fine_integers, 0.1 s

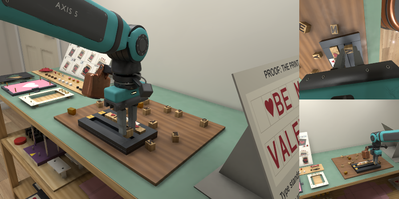R 653 -106 61, 0 0 -100, -94 33 0, 23. Camera 192 -351 351, 86 34 -37, 38 -92 3
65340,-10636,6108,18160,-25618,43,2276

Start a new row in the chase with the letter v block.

65359,-10740,5687,18155,-25619,40,0
